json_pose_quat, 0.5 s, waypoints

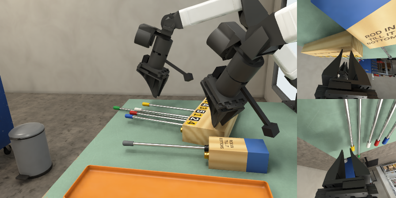R 555 -328 62, 37 -9 -92, 38 92 6, 20. L 382 -77 64, 29 -55 -79, 89 46 1, 22. Camera 494 493 331, 11 -94 -33, -99 -9 -5
{"right": {"position": [0.555, -0.328, 0.062], "rotation": [0.196, 0.195, 0.961, -0.009], "gripper": 0.020}, "left": {"position": [0.382, -0.077, 0.064], "rotation": [0.282, 0.490, 0.808, -0.166], "gripper": 0.022}}

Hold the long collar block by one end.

{"right": {"position": [0.575, -0.280, 0.052], "rotation": [0.201, 0.184, 0.962, -0.038]}, "left": {"position": [0.383, -0.077, 0.064], "rotation": [0.283, 0.489, 0.808, -0.166]}}
